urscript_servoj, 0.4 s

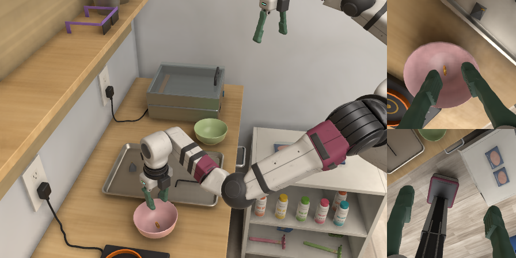R joints 115 7 6 -156 115 -160, 526 8 1336, 0 0 -100, 0 -100 0, 100. L joints 23 47 75 44 -99 3, 435 510 973, 4 2 -100, 13 -99 -1, 30. Torso joints 883. Camera -243 862 1798, 65 -47 -60, -59 -81 0
servoj([1.9988, 0.1218, 0.1032, -2.7312, 2.0112, -2.7841]) # right
rq_move(0) # right
servoj([0.3934, 0.8181, 1.3146, 0.7730, -1.7266, 0.0548]) # left
rq_move(179) # left
set_torso([0.883])

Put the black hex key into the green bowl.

servoj([2.0164, 0.1223, 0.0665, -2.7316, 1.9932, -2.7928]) # right
servoj([0.4331, 0.6684, 1.3817, 0.6250, -1.7137, 0.4239]) # left
